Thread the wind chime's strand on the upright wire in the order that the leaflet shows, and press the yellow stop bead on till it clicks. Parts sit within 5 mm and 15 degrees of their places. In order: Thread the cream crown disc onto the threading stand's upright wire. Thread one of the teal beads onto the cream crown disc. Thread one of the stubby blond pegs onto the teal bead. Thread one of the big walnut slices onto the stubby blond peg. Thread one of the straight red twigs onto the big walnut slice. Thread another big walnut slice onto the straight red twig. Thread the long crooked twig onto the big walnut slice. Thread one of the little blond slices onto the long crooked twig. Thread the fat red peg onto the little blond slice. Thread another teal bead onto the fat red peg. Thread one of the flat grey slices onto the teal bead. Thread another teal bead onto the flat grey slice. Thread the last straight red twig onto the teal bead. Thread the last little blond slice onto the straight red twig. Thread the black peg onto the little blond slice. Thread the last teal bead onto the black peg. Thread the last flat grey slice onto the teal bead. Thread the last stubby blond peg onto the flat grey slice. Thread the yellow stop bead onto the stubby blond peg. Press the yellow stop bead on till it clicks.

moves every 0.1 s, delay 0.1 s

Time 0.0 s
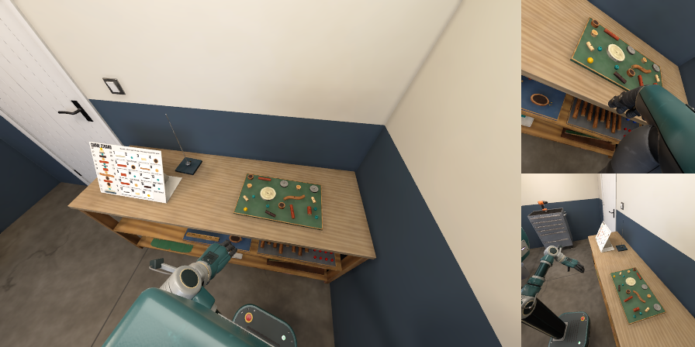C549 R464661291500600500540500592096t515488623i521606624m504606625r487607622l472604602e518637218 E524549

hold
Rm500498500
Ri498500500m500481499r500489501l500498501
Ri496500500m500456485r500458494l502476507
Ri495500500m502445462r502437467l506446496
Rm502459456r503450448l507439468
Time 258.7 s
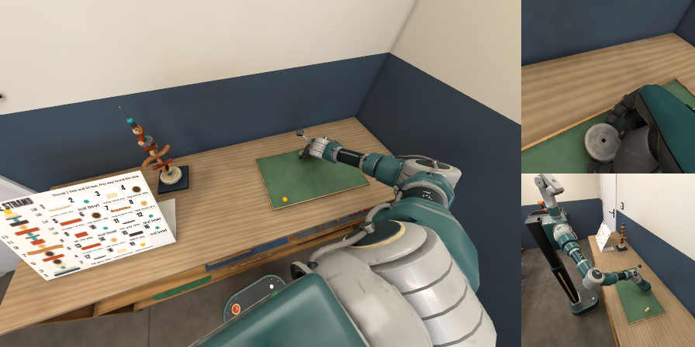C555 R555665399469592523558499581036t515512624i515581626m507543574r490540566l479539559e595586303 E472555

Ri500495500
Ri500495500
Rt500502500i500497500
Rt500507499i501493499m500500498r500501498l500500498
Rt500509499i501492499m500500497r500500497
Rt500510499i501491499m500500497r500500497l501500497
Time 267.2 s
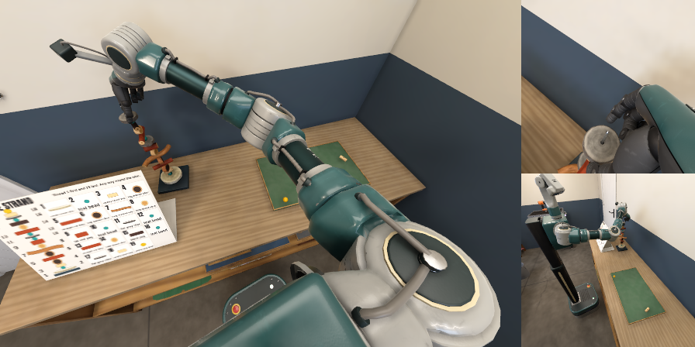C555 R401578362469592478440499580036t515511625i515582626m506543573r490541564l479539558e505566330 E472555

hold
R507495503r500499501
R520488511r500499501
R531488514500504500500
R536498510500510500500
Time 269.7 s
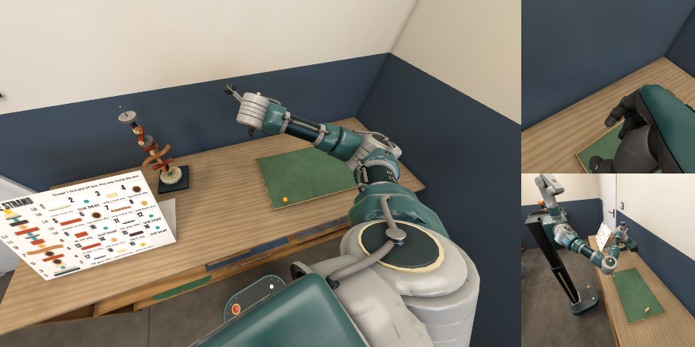C555 R499609378471592527568500573025t515519624i515575625m506543575r490540566l478539560e571585322 E472555

R545517504499521499500
R545517504500521499500
R546518504500521499500e517498489
R546517504500520500500e517496490
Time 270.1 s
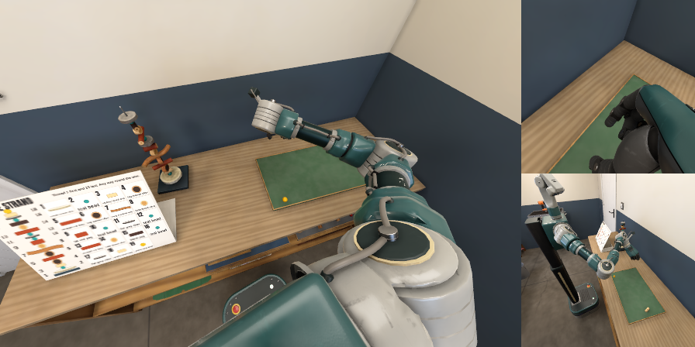C555 R518617380480592533587500550025t515519624i515575625m506543575r490540566l478539560e579586317 E472555

R546517504500521500500e515497490
R545518504500521500500e513499491
R545517504500521499500
R546517504500520499500
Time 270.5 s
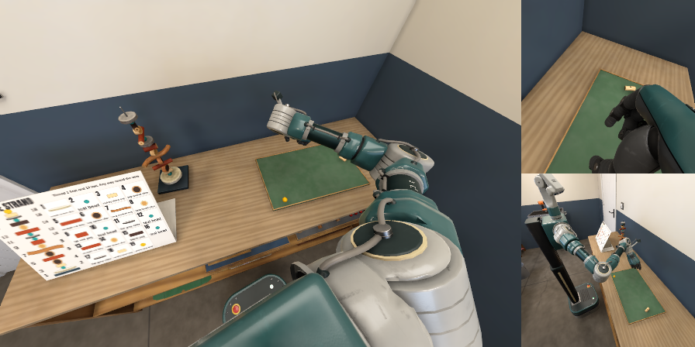C555 R537624383490592537597501523025t515519624i515575625m506543575r490540566l478539560e585585313 E472555

R546517504500520500500
R546517505500520500500
R545517505500521500500
R545517504500521500500
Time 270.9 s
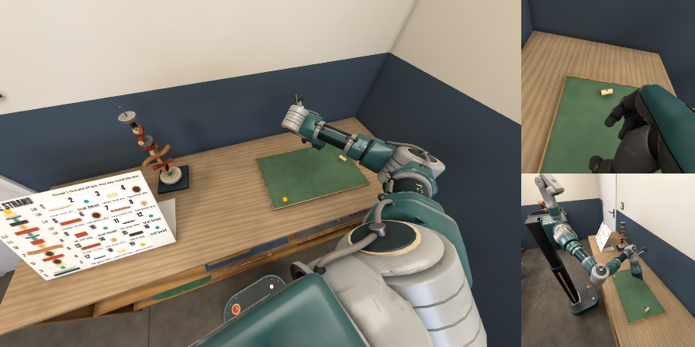C555 R556632385501593538600501494025t515519624i515575625m506543575r490540566l478539560e588585310 E472555

R545517504500521499500e501500499
R546517505500521499500
R545517505500520500500
R545517505500520500500
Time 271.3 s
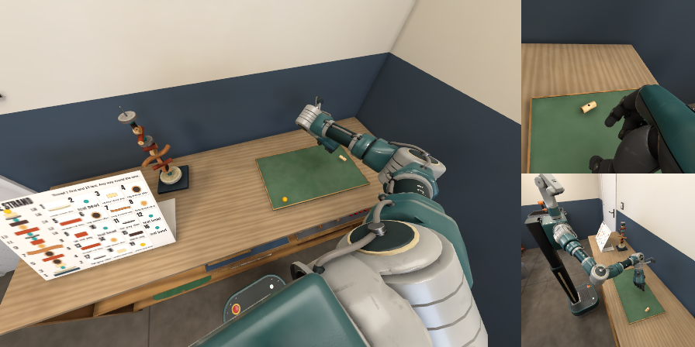C555 R576639388512593535594501465025t515519624i515575625m506543575r490540566l478539560e589585310 E472555

R545516504500520500500
R544516505501521500500
R538519504501518499500
R529525502500513499500
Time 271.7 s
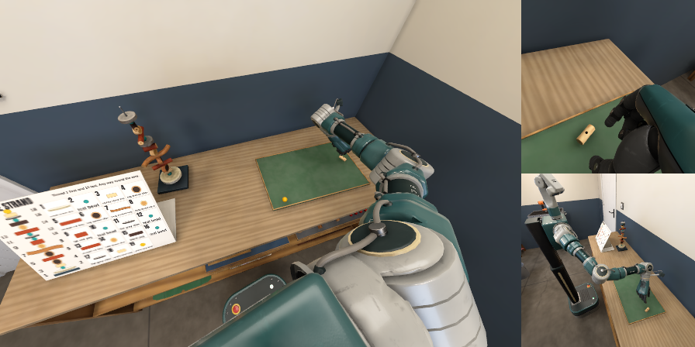C555 R594647390521593530580502440025t515519624i515575625m506543575r490540566l478539560e585588311 E472555

R518529501500507499500
R508530500
R501523498
R499511498500500500500
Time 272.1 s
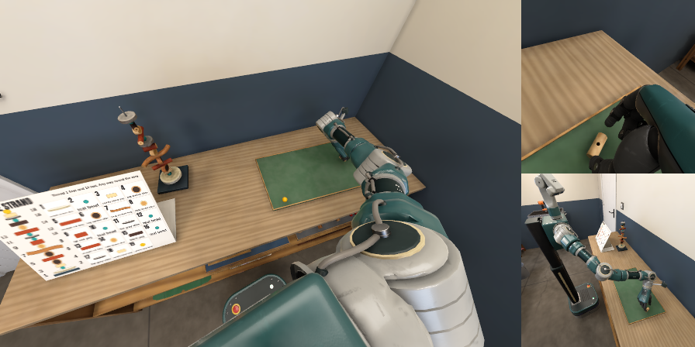C555 R601659391524593528574501432025t515519624i515575625m506543575r490540566l478539560e578592314 E472555

hold
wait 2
R499499498
hold
R500501498
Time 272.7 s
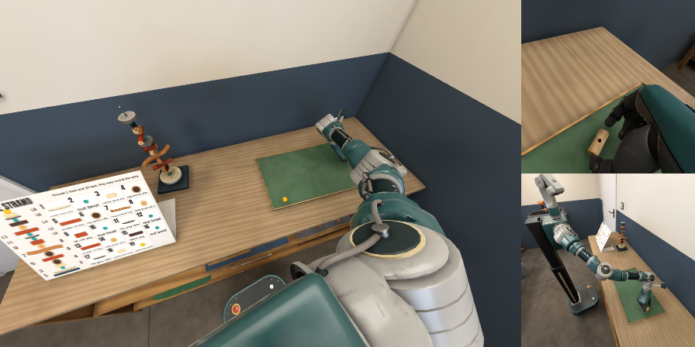C555 R601661391524593528574501432025t515519624i515575625m506543575r490540566l478539560e576593315 E472555

R501503499
R502504499
R502504499
R502504498501501500500
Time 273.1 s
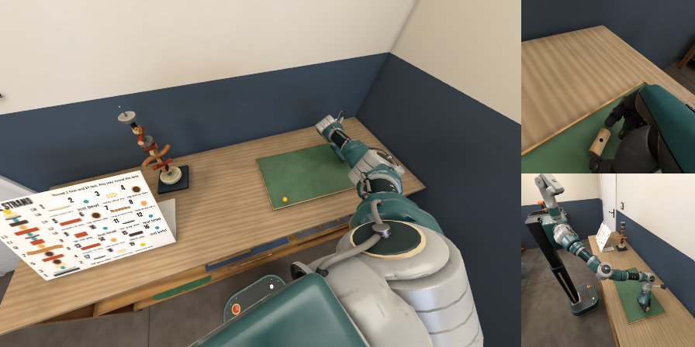C555 R602663391524593528574501432025t515519624i515575625m506543575r490540566l478539560e575594315 E472555

R501504498
R500504499
R499505499
R499505498
